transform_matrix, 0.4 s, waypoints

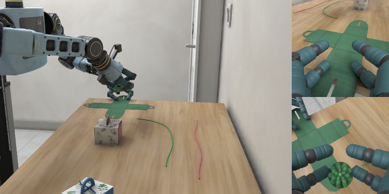R 474 -92 959, 37 64 -67, 86 -50 0, 14, tips 19 -16 107, 19 15 107, -19 23 109, -19 -23 109. L 431 88 877, 35 -91 -21, -93 -36 0, 32, tips 19 24 131, 19 -24 131, -19 -24 131, -19 24 131. Base. Camera 679 -1194 1237, -11 96 -27, 99 12 1
right matrix: 0.337 0.865 0.373 0.474 0.581 -0.503 0.640 -0.092 0.741 0.001 -0.671 0.959; gripper: 0.014; thumb: 0.019 -0.016 0.107; index: 0.019 0.015 0.107; middle: -0.019 0.023 0.109; ring: -0.019 -0.023 0.109
left matrix: 0.078 -0.934 0.349 0.431 -0.197 -0.358 -0.913 0.088 0.977 0.003 -0.212 0.877; gripper: 0.032; thumb: 0.019 0.024 0.131; index: 0.019 -0.024 0.131; middle: -0.019 -0.024 0.131; ring: -0.019 0.024 0.131
base: 0.000 0.000 0.000

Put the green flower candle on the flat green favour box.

right matrix: 0.194 0.959 0.209 0.446 0.639 -0.285 0.715 -0.007 0.745 -0.005 -0.668 0.925; thumb: 0.019 -0.017 0.107; index: 0.019 0.015 0.106; middle: -0.019 0.017 0.106; ring: -0.019 -0.017 0.106
left matrix: 0.079 -0.936 0.344 0.432 -0.196 -0.353 -0.915 0.088 0.977 0.005 -0.211 0.875; ring: -0.019 0.023 0.131
